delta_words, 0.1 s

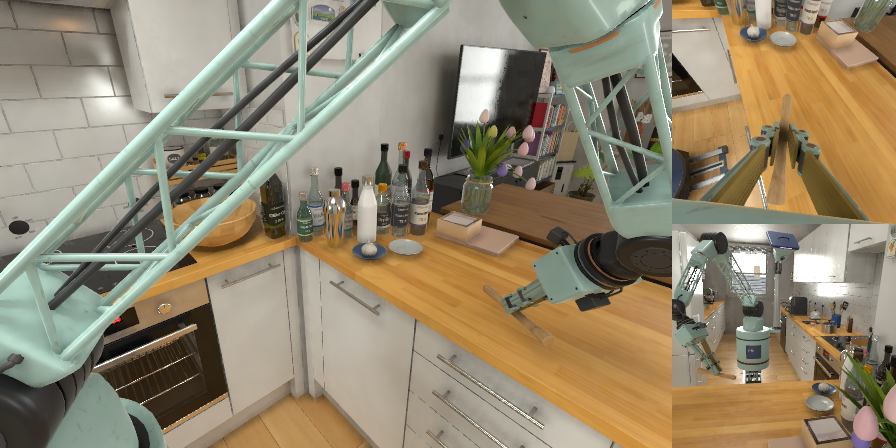R 402 469 618, -12 79 61, 98 -2 22, 16. Camera 1493, -1 40 92, 100 1 0

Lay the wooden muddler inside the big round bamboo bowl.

R left 47 up 21 away 28 ccw 1 tipleft 1 close 16
